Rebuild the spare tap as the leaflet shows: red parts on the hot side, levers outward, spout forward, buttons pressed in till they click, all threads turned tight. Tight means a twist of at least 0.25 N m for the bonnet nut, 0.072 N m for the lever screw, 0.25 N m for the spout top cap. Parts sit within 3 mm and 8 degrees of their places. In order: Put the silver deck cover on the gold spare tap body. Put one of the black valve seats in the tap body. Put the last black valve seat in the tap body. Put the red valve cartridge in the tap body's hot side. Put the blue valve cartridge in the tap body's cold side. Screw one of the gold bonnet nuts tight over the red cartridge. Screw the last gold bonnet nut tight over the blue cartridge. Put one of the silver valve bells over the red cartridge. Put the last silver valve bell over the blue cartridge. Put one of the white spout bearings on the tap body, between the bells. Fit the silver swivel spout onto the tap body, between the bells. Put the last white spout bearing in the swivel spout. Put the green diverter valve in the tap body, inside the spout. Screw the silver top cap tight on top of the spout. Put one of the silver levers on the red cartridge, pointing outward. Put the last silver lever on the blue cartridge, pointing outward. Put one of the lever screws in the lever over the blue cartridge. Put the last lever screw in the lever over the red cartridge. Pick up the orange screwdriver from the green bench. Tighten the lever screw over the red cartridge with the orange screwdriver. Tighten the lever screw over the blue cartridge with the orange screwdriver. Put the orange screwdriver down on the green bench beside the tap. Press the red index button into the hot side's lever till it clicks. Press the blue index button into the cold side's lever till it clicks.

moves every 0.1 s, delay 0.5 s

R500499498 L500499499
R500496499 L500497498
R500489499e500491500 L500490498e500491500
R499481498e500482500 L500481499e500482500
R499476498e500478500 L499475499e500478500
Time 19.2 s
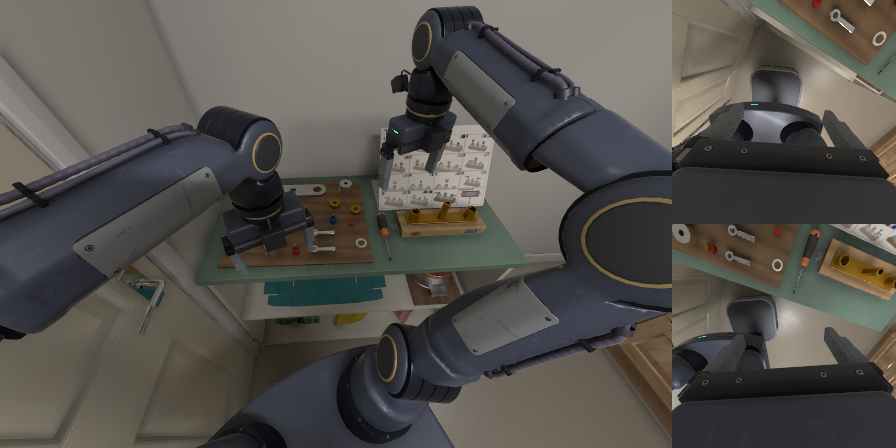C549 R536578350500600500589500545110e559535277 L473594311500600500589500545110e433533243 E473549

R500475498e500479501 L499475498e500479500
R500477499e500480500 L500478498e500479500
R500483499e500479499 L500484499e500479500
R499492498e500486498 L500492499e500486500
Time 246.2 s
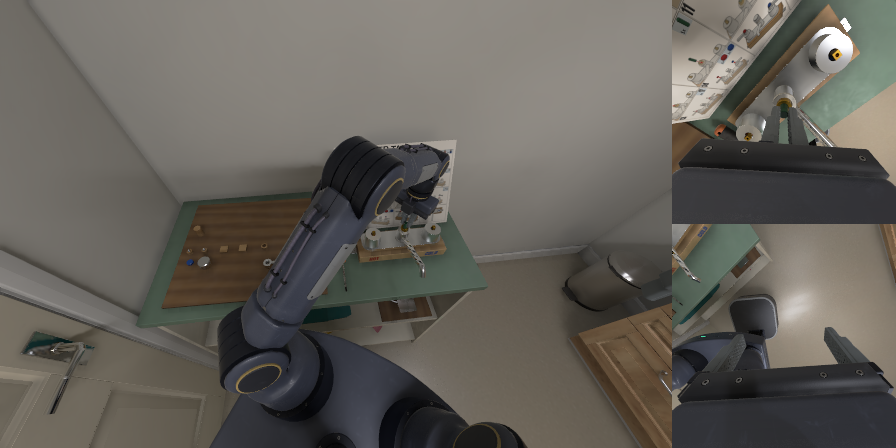C552 R616577274500600500590500457110e572534211 L554648366499600500571501430010e508555313 E525552

L498505499
hold
hold
hold
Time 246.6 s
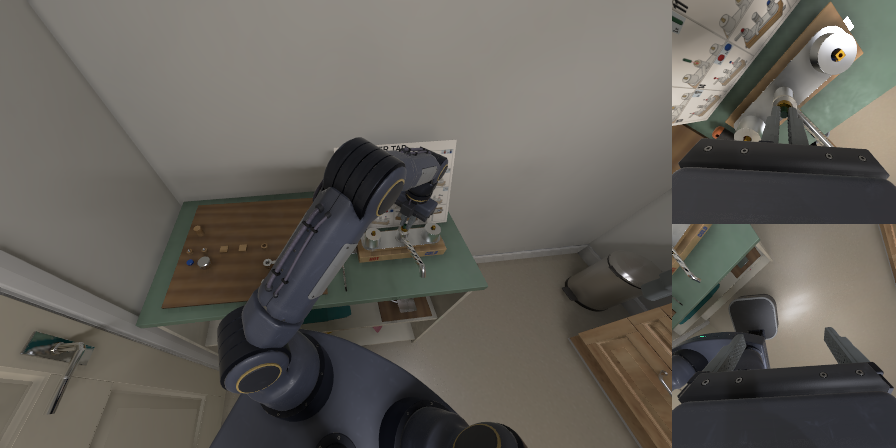C552 R616577274500600500590500457110e572534211 L554651366499600500571501430010e508556314 E525552

L498500499500500500512
hold
hold
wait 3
L500499499
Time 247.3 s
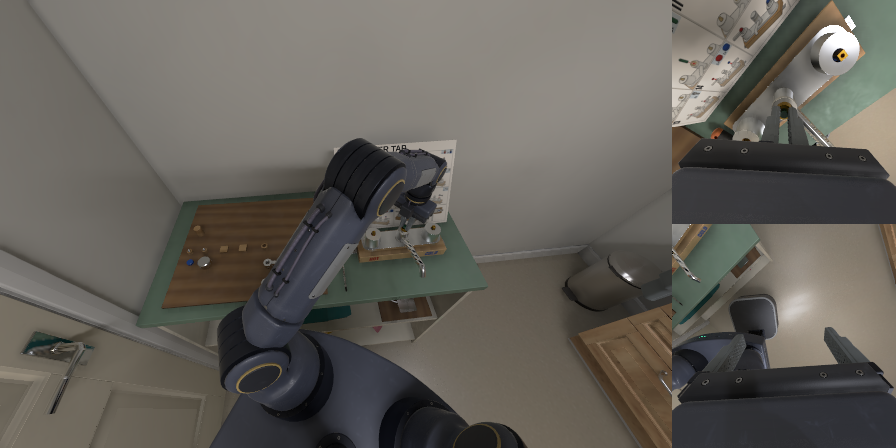C552 R616577274500600500590500457110e572534211 L554652366499600500571500430010e509557314 E525552

L499494498
L495489498500499500500
L481488496500496500500
L467491493500493500500
L455496490500491500500
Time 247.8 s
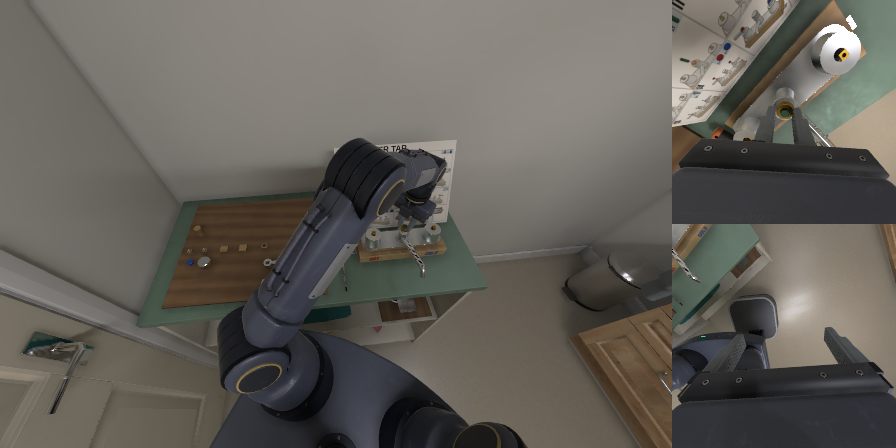C552 R616577274500600500590500457110e572534211 L554652366499600500571501430022e509557314 E525552

L447501489500489500532e474478489
L443504488500487500500e473480489
L442505487500486500500e473482490
L443505488500486500500
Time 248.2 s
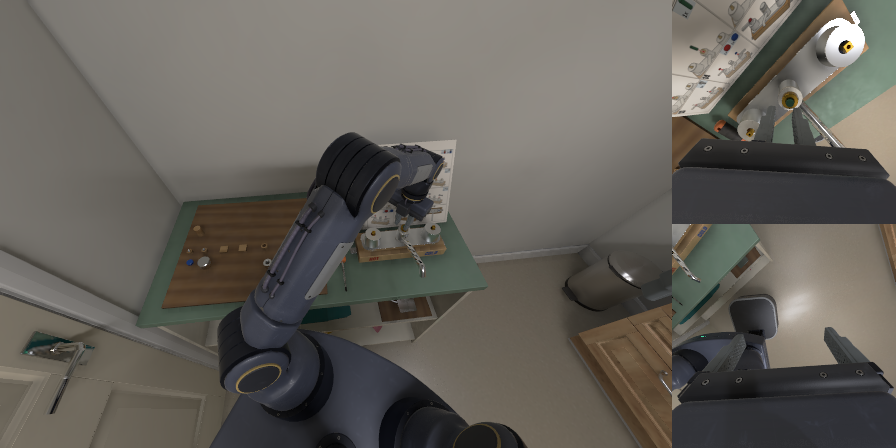C552 R616577274500600500590500457110e572534211 L549648365499600500574501433022e506554313 E525552

L445505488500485500500
L443506488500484500500
L444505488500484500500
L443505489500483500500
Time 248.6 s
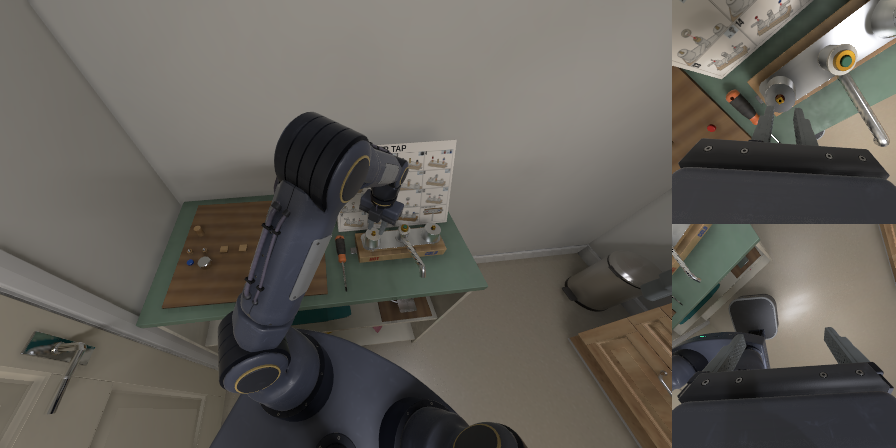C552 R616577274500600500590500457110e572534211 L527649361499600500585500447034e495544308 E525552

L443506489500482501500
L444506491500482501500
L444505492500482500500
L444505493500483500500
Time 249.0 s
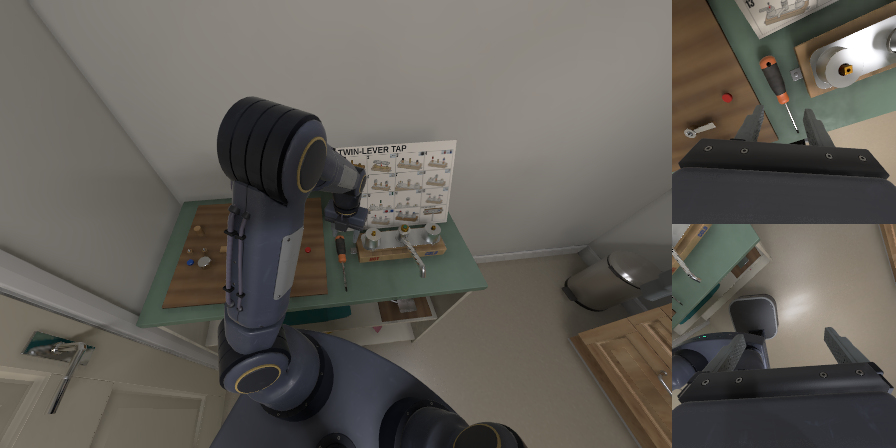C552 R616577274500600500590500457110e572534211 L503652356500600500594500467054e482538305 E525552

L444506494500483500500e482500501
L442506494500482501500
L444505496500483501500
L442505496500483500500
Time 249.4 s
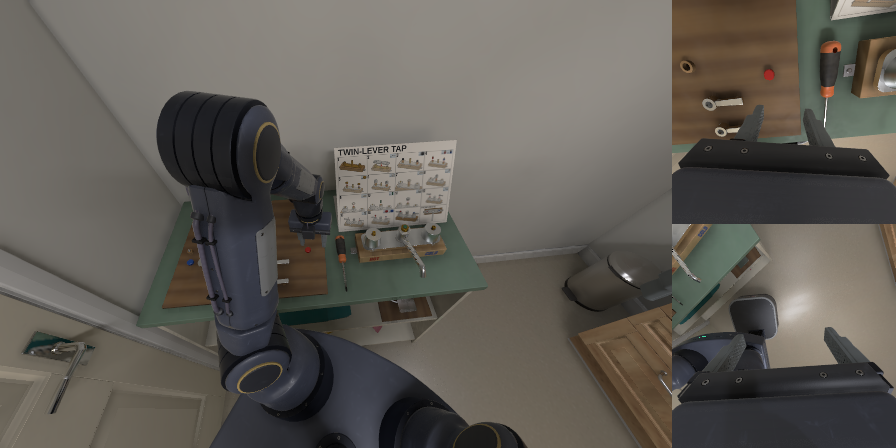C552 R616577274500600500590500457110e572534211 L482654352500600500600500490054e471536303 E525552

L443505497500483500500
L443505497500483501500
L443506497500484501500
L443506497500485500500
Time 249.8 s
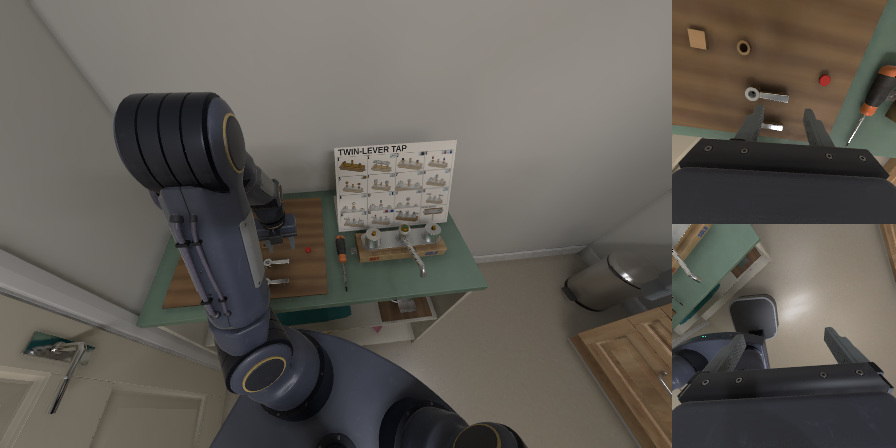C552 R616577274500600500590500457110e572534211 L454657350500600500598500520054e461535303 E525552

L443506498500486500500
L444506498500487501500
L444508497500488501500
L450510497501489500500
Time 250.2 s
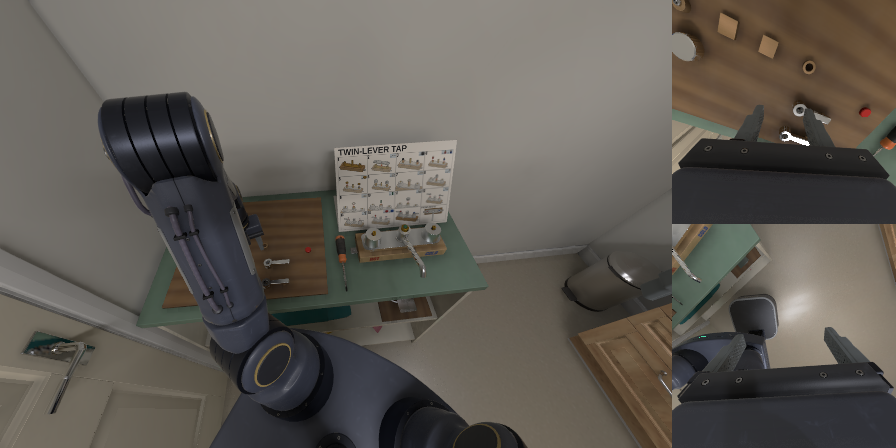C552 R616577274500600500590500457110e572534211 L430660349500600500590500544054e453537307 E525552

L458511497501491500500
L473513498
L488513499500498501500
L497509499
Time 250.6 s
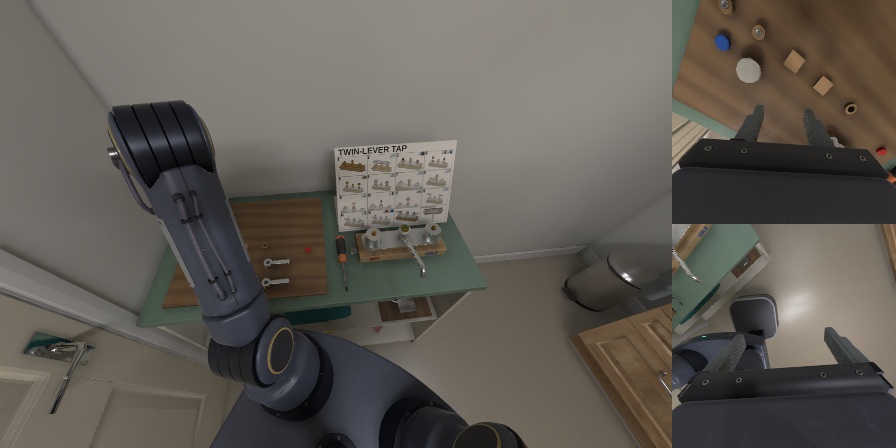C552 R616577274500600500590500457110e573534211 L406663348500600500579500561054e446543315 E525552

L500504499
hold
hold
hold
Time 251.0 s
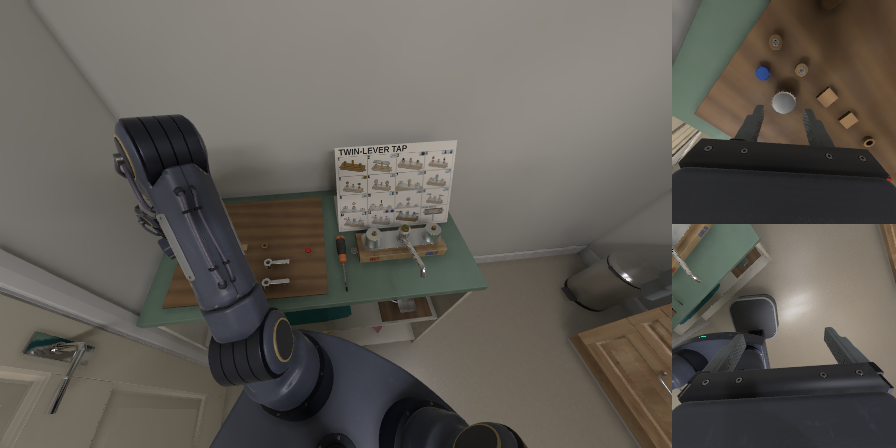C552 R616577274500600500590500457110e573534211 L391667347501600500572500569054e438551323 E525552

hold
hold
L501500499
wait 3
L500503500
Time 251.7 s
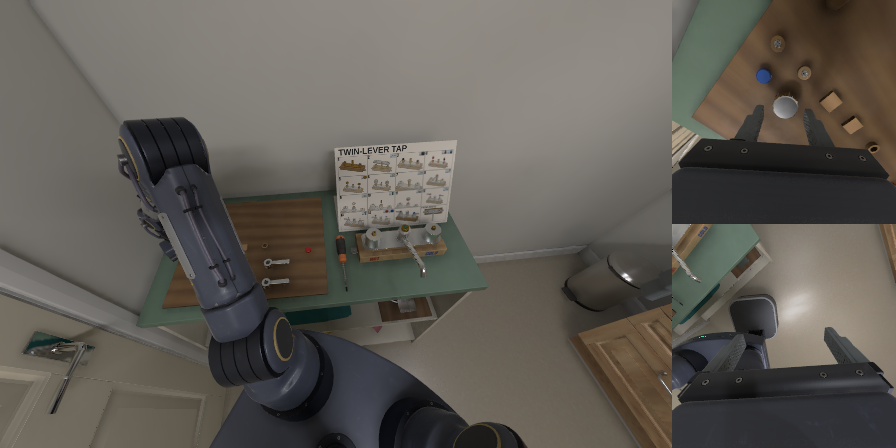C552 R616577274500600500590500457110e573534211 L390670347500600500572500570054e437553325 E525552

L500507501
L499511501
L499512500
L500511500
L500508499
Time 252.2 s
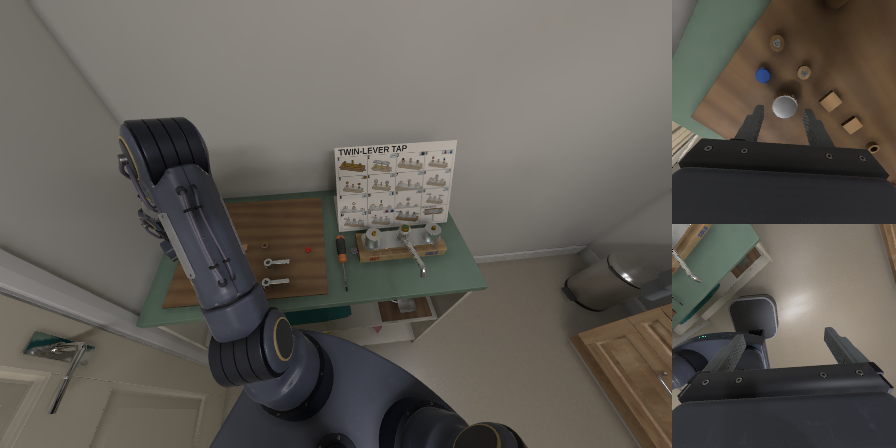C552 R616577274500600500590500457110e573534211 L390670347500600500572500570054e437553325 E525552

L500504499
hold
hold
L500499499500500499460
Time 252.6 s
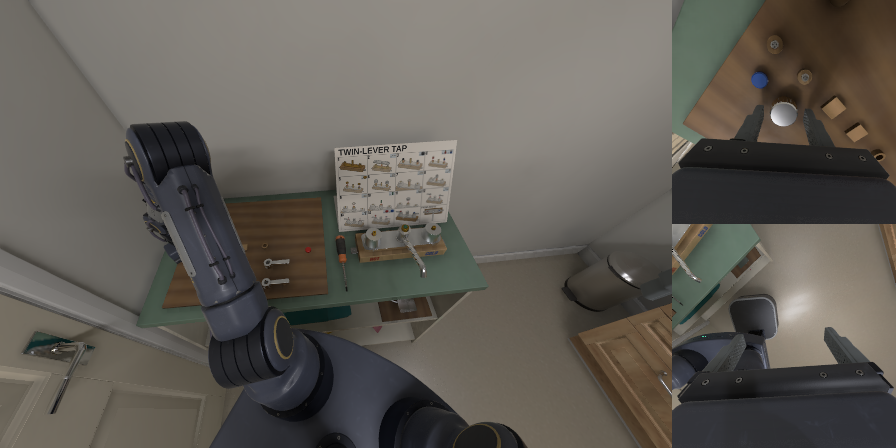C552 R616577274500600500590500457110e573534211 L390676348500600500572500570054e436556327 E525552

L500499499500500499460e502501502
L500499499500500500460
L501499499500500500460
L500499499500500500462
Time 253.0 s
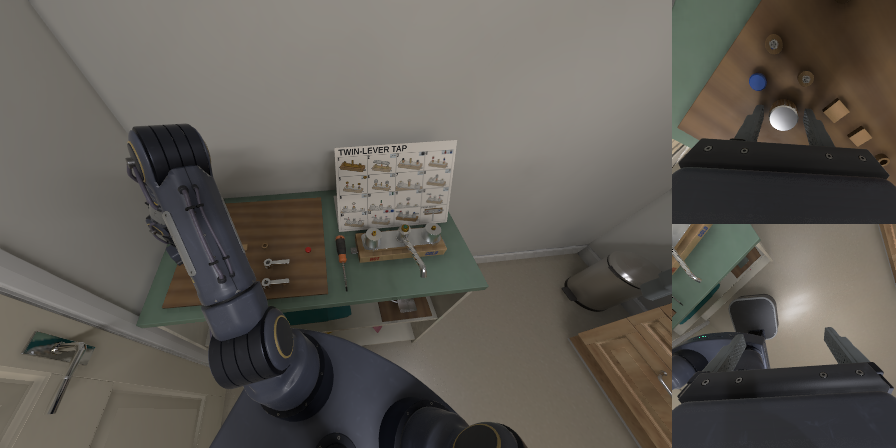C552 R616577274500600500590500457110e573534211 L390677348500600500572500570054e435557328 E525552

hold
hold
hold
hold
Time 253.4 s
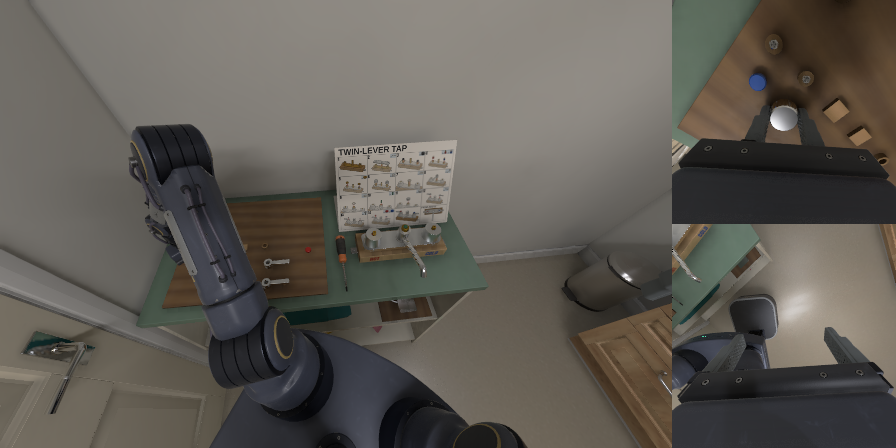C552 R616577274500600500590500457110e573534211 L390677348500600500572500570038e435557329 E525552

hold
L503494499501499500500
L509488500
L524483502500497500500
L540482503500495500500
L549484504500494500500
L554486505500492500500
L555488506499492500500
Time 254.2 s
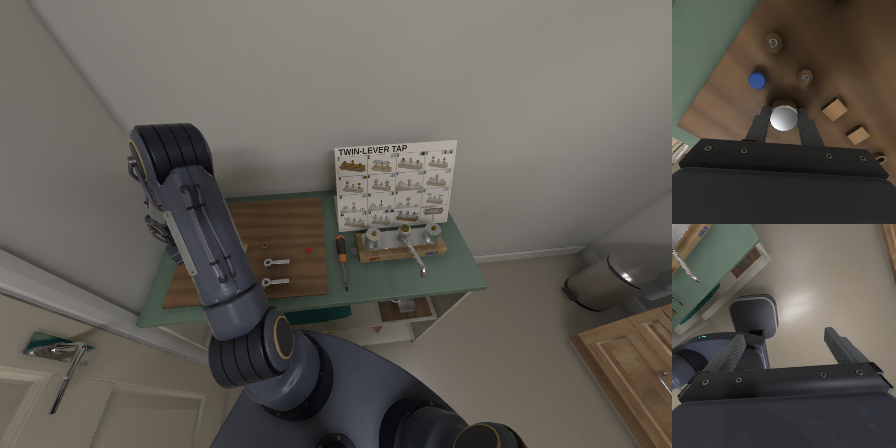C552 R616577274500600500590500457110e573534211 L391676348500600500571499570037e436557328 E525552

L555489506499492500500e536488491
L555489505500491499500e536490490
L556489505500490499500
L555489505500490500500
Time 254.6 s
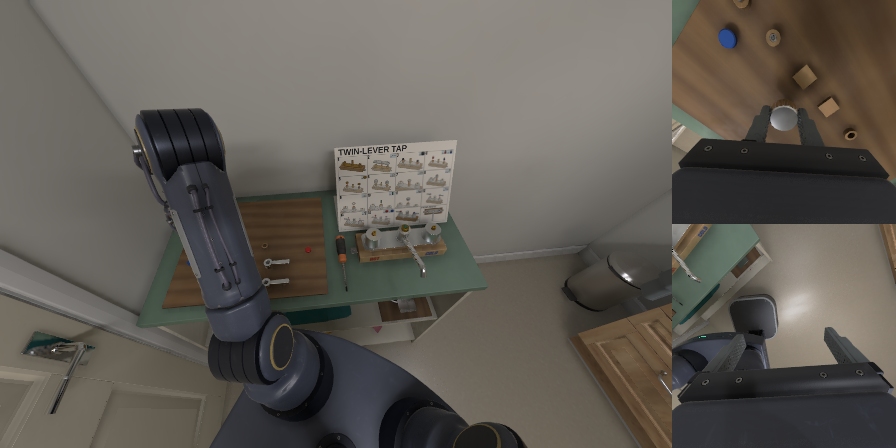C552 R616577274500600500590500457110e573534211 L408669350500600501566499575037e445549323 E525552

L555489506500490500500
L555489506500490499500
L555489505500490499500
L555489506501489500500
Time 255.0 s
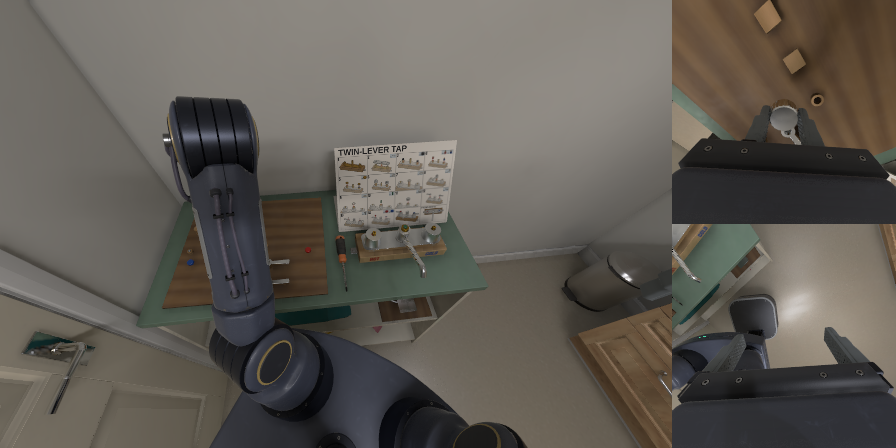C552 R616577274500600500590500457110e572534211 L429665352500600500557500582037e460543319 E525552

L554489506500489500500
L555490506500489499500
L553490506500489499500
L554489505500489499500e536510482
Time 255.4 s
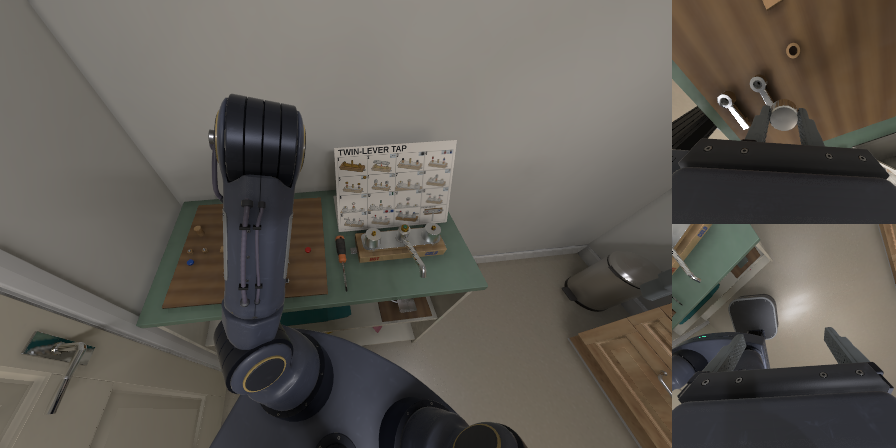C552 R616577274500600500590500457110e572534211 L456660355500600500542500591037e477541312 E525552

L555489505500490499500
L555489506500490500500
L554489506500490500500
L553489506500490499500
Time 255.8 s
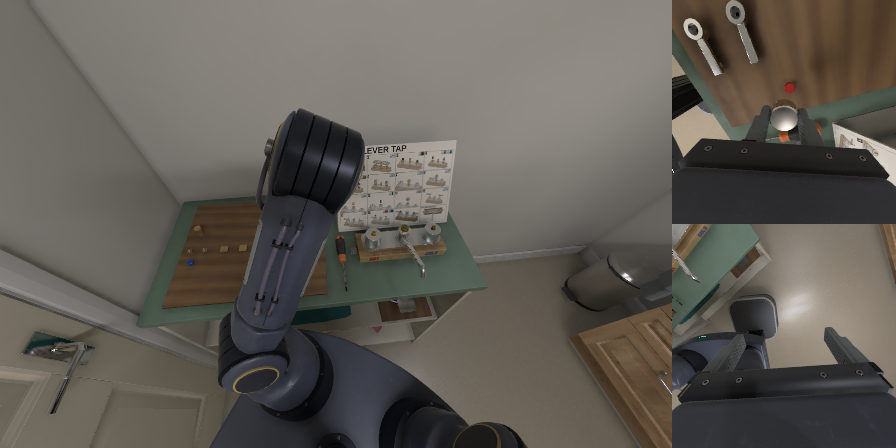C552 R616577274500600500590500457110e572534211 L480656358500600500526500596037e493542305 E525552

L553489506500491499500
L554489506500491499500
L554490506501491500500
L553490506501492500500
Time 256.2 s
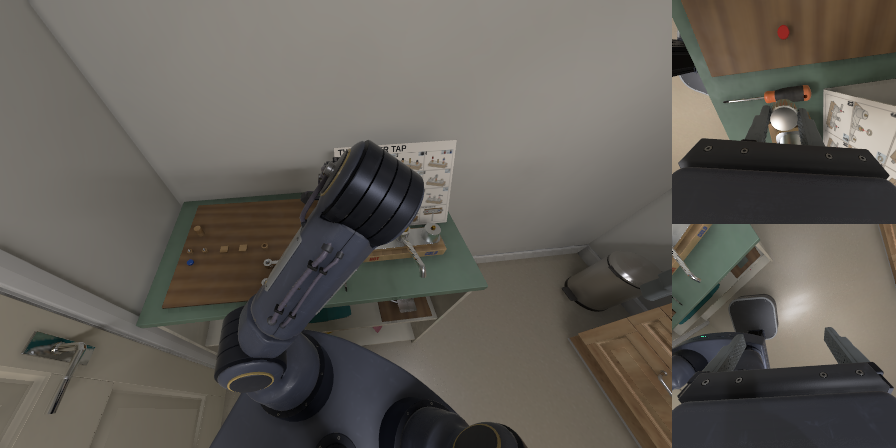C552 R616577274500600500590500457110e572534211 L504651361500600500511500599037e508547297 E525552

L553491506500493499500e520522501
L547495505500494499500
L540499504500495499500
L525504503500497499500
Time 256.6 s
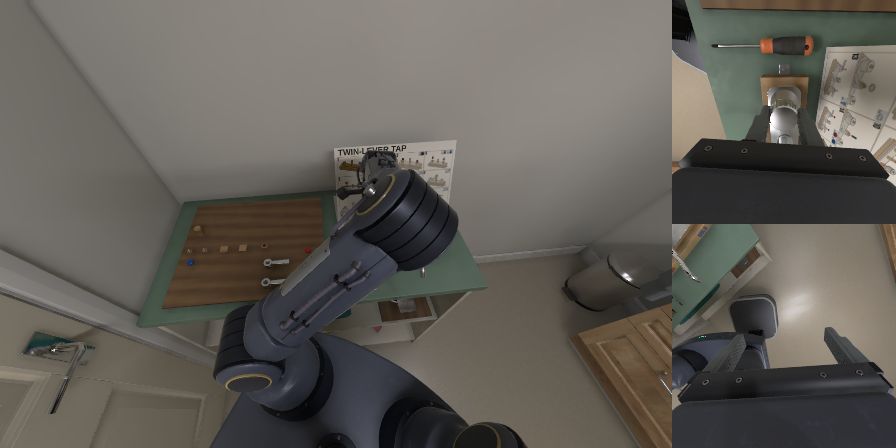C552 R616577274500600500590500457110e572534211 L527647363500600500497500600037e518554293 E525552

L511508501
L502507501
L499504500
hold
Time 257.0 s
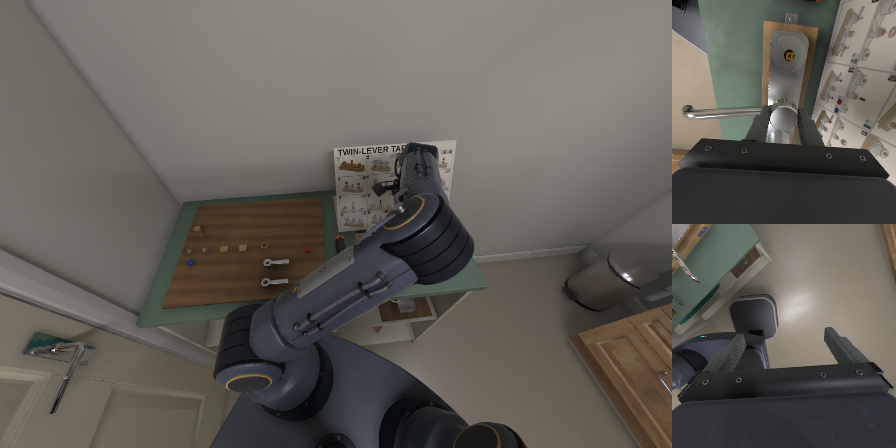C552 R616577274500600500590500457110e572534211 L549644366500600500487500599037e526563293 E525552

hold
L499499500
L499499500500499500500
hold
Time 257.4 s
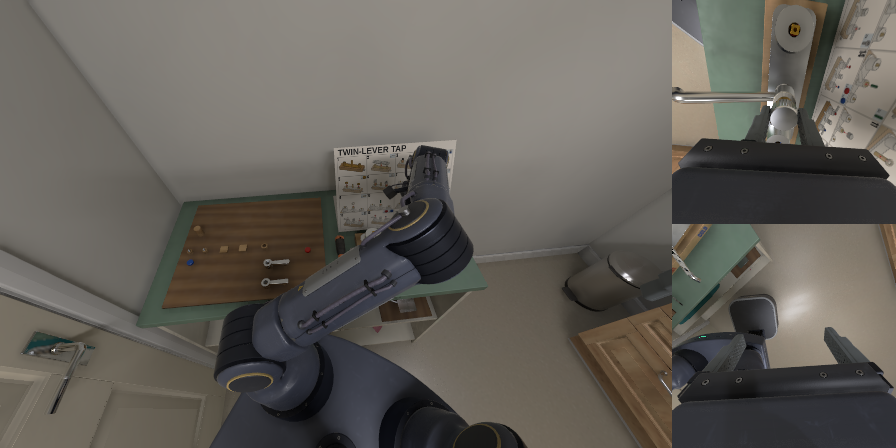C552 R616577274500600500590500457110e572534211 L555647367501600500485500599037e528567295 E525552

hold
hold
hold
L498499500
L497499500
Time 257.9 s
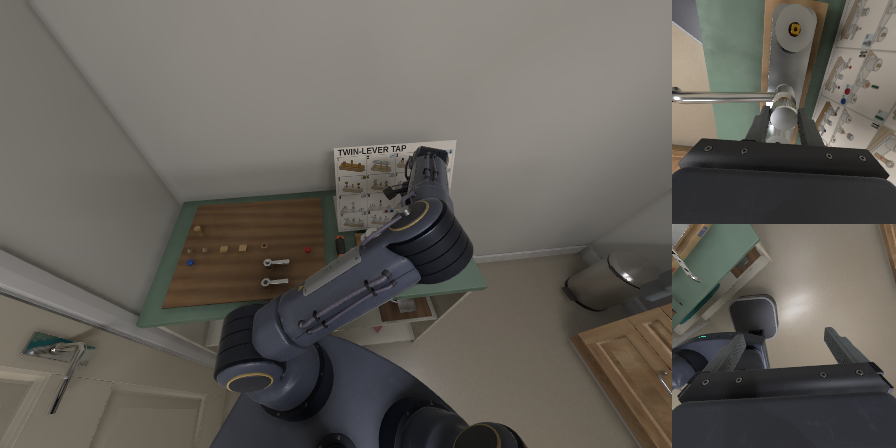C552 R616577274500600500590500457110e572534211 L555648366501600500484500599037e529567295 E525552

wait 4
L499500499500501500500
L499502499
L499504499
L499505500
L498505500
L498505500
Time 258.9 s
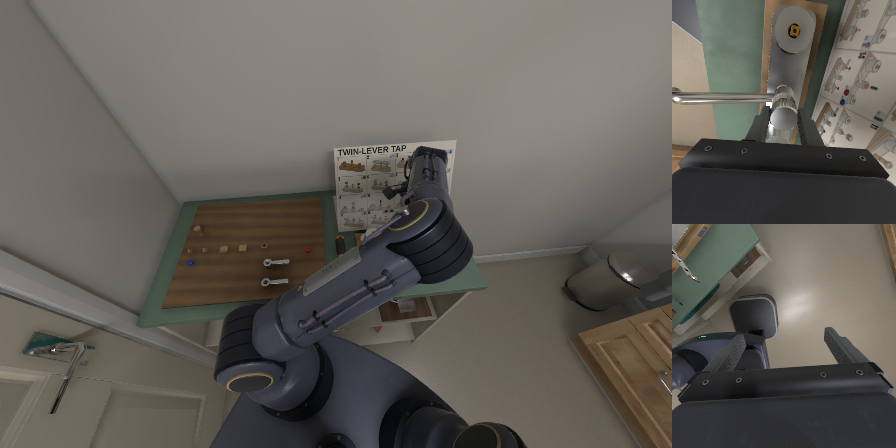C552 R616577274500600500590500457110e572534211 L554648367501600500484500599037e529567295 E525552

L499505499
L499504499
L499502499
hold
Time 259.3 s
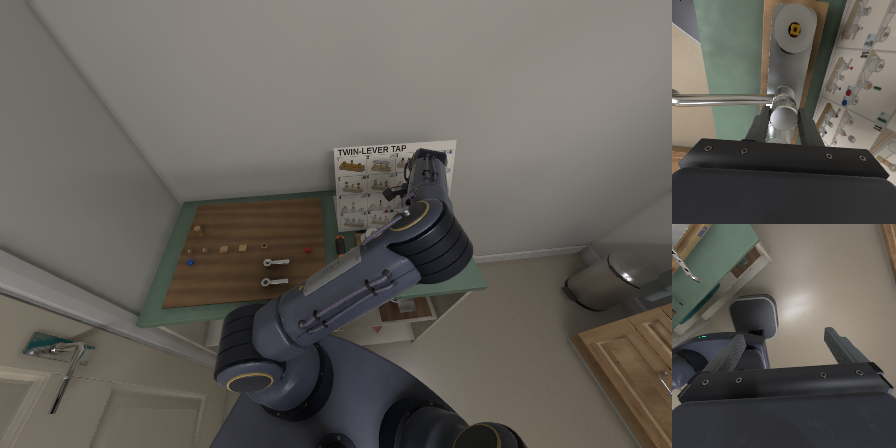C552 R616577274500600500590500457110e572534211 L554649366500600500485500599037e529568296 E525552

hold
L499500499500522500500
L499500499500544500500
L499501499500552500500e491492508
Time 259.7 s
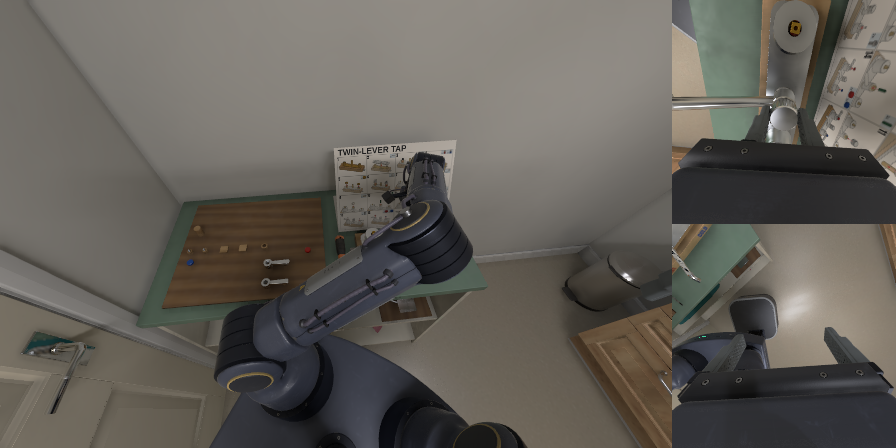C552 R616577274500600500590500457110e572534211 L554652367500600500485500599037e529569296 E525552

L499501499500554500500
L499501499500554500500
L499501499500554500500e489492509
L499501499500553500500
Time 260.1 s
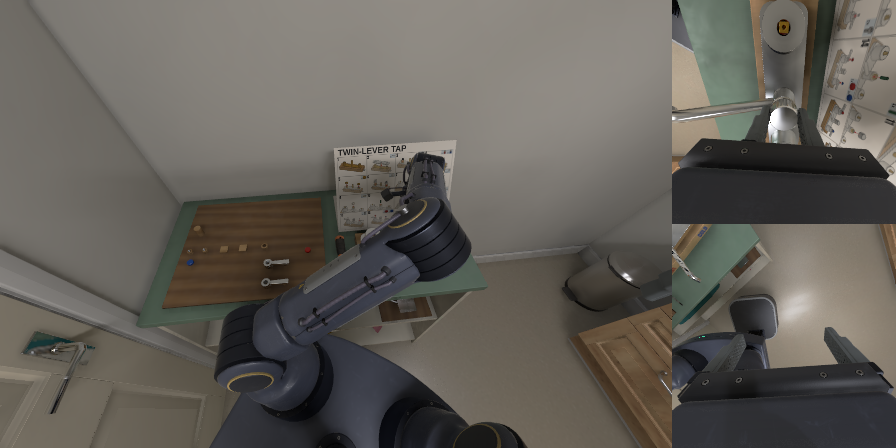C552 R616577274500600500590500457110e572534211 L554652367500600500507500600037e529568297 E525552

L499501499500555500500
L499501499500554500500
L499501499500553500500e489495510
L498501499500553500500
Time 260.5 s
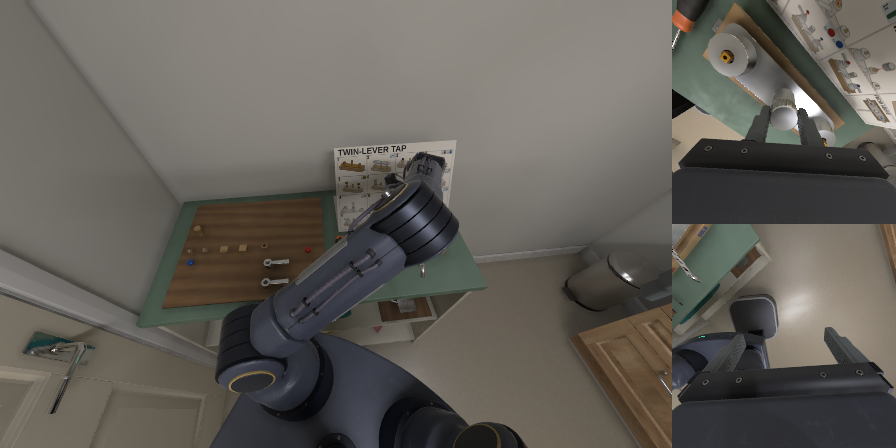C552 R616577274500600500590500457110e572534211 L554652367500600500576500565037e524564300 E525552

L498501499500553500500
L498501499501554500500
L498501499501554500500e489497511
L498501499500554500500
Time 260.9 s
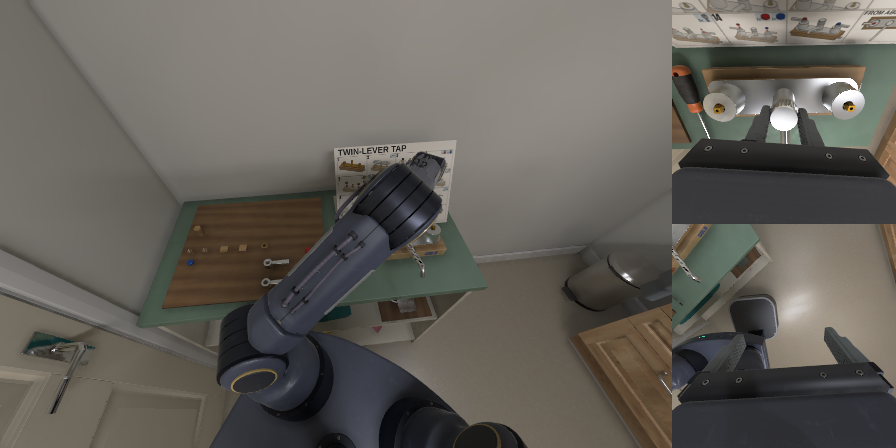C552 R616577274500600500590500457110e572534211 L554652367500600500600500490037e519560305 E525552

L498501499500554500500
L498501499501554500500
L498501499501553500500e490499510
L498501499501554500500
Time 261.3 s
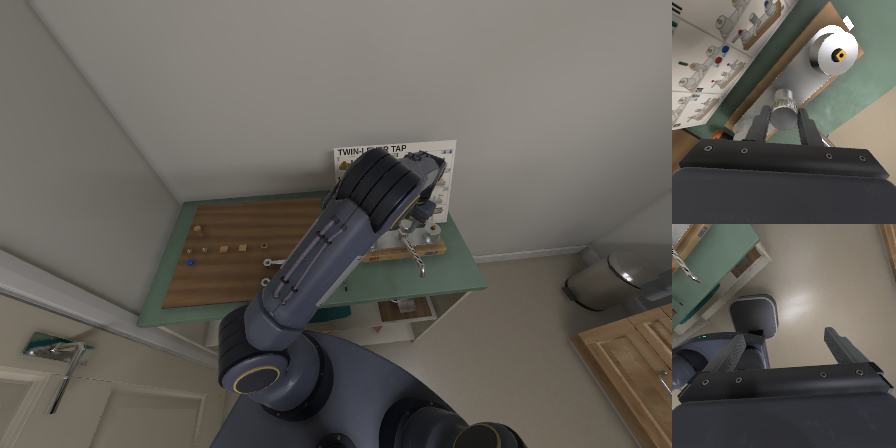C552 R616577274500600500590500457110e572534211 L554652367501600500562500422037e513558310 E525552

L498501499501554500500
L498501499501555500500
L498501499501554500500
L498501500501553500500
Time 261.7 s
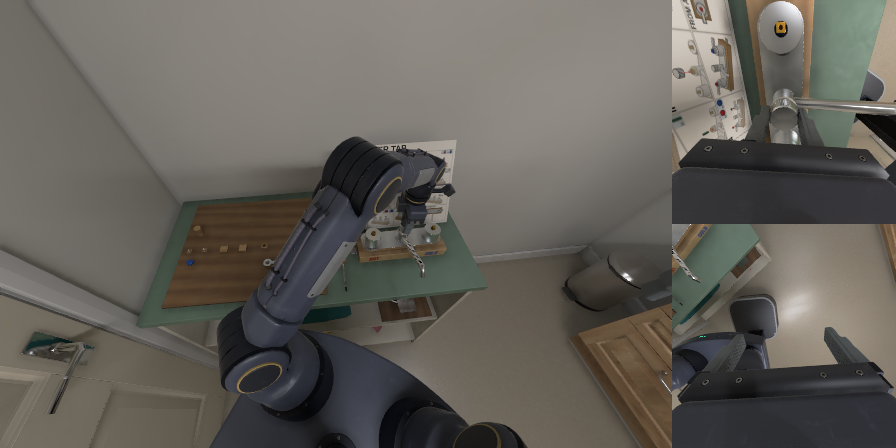C552 R616577274500600500590500457110e572534211 L554652367501600500498500400037e508557315 E525552

L498500500501554500500e491503510
L498500500501554500500
L499500500500549500500
L499500500500532500500
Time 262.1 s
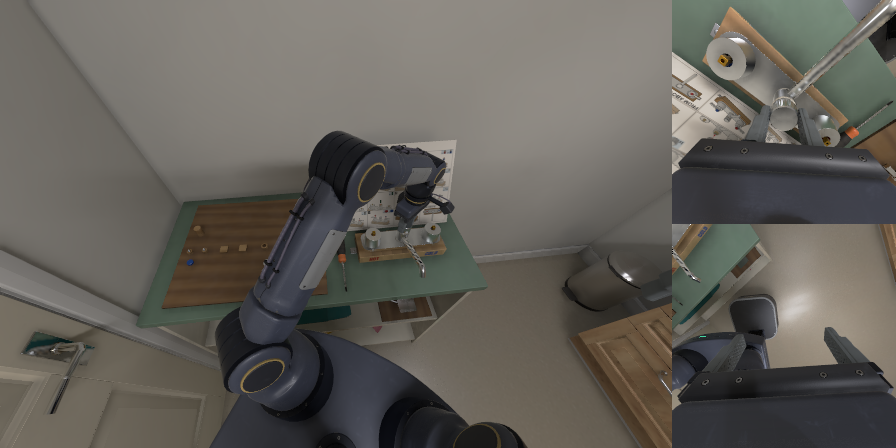C552 R616577274500600500590500457110e572534211 L554652366500600500420500440037e503557320 E525552

hold
hold
hold
L499499499500500500500
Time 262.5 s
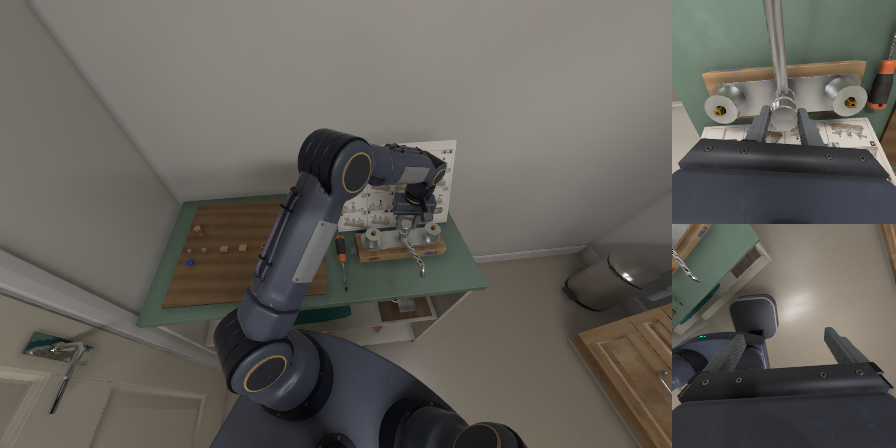C552 R616577274500600500590500457110e572534211 L554652367500600500401500515037e498558324 E525552

hold
hold
hold
L499499499500500500511
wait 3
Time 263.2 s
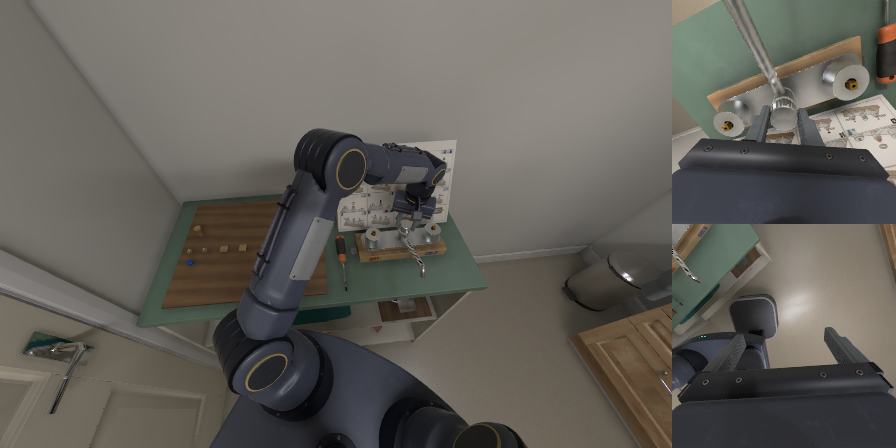C552 R616577274500600500590500457110e572534211 L554652366500600500406500533037e497558326 E525552

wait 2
L499500500500491500500
L499501500500470499500
L499501500500452499500
L498500499500445500500
L499499499500444500500
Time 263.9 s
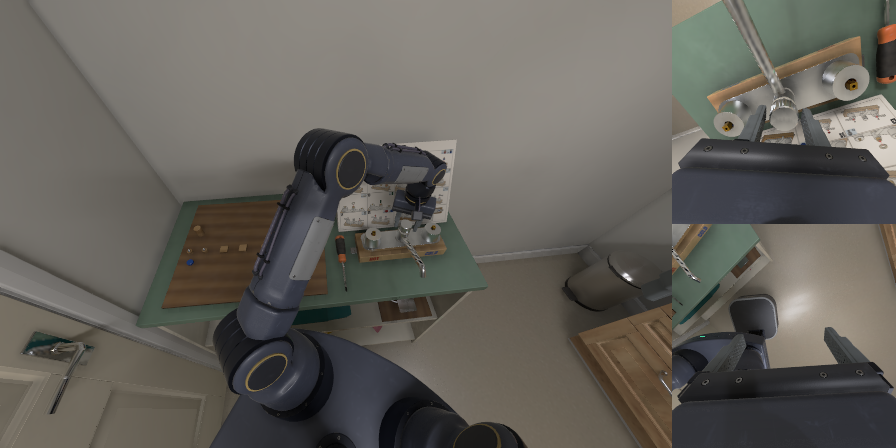C552 R616577274500600500590500457110e572534211 L554652366500600500406500533048e497558326 E525552

L499499500500445500500e514498487
L499499500500444500500
L499499499499444500500
L498500499499445499500
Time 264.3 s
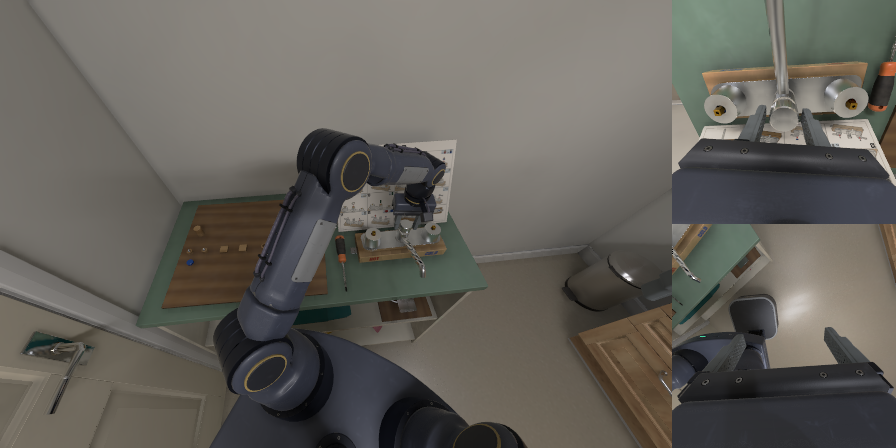C552 R616577274500600500590500457110e572534211 L554653366501600500400501504048e498558324 E525552

L499499499500443499500
L499499499500445500500e515502486
L499499500500445500500
L499500500499444500500
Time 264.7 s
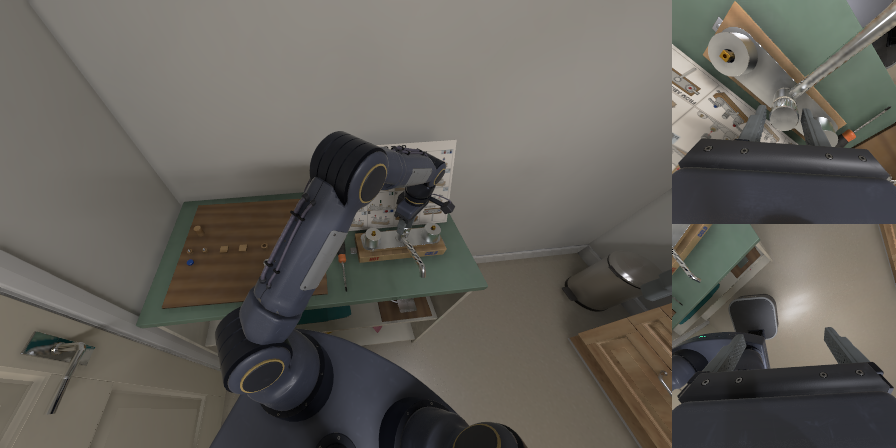C552 R616577274500600500590500457110e572534211 L554653367500600501438501421048e504557319 E525552

L499499500499443500500
L499500499500445500500e515505487
L498499499500445500500
L498499499500444500500
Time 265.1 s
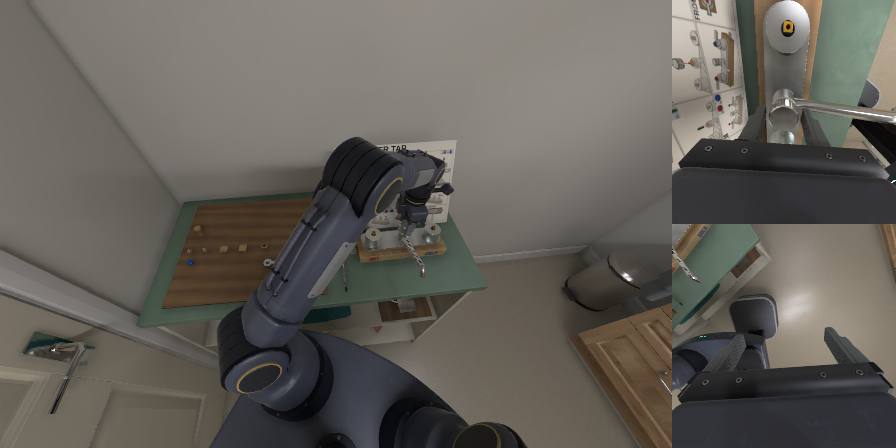C552 R616577274500600500590500457110e572534211 L554652366501600500516500401048e509557314 E525552

L499499500500443499500
L499500500500444499500e515509488
L498500499499444500500
L499500499499444500500
